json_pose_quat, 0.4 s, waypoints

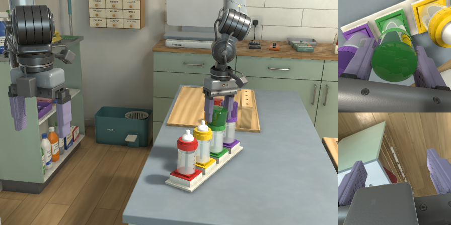R 370 -435 281, 0 0 -100, -94 -35 0, 94. L 435 148 156, 0 -2 -100, -44 -90 2, 57. Base. Camera 1056 -884 605, -58 74 -35, 78 63 2
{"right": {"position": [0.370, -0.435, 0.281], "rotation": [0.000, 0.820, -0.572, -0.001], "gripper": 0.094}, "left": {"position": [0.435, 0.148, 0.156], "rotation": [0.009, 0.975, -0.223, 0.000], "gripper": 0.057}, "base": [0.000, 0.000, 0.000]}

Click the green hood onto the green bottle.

{"right": {"position": [0.370, -0.436, 0.282], "rotation": [-0.001, 0.823, -0.568, 0.001]}, "left": {"position": [0.431, 0.150, 0.151], "rotation": [0.000, 0.974, -0.226, 0.001], "gripper": 0.046}}
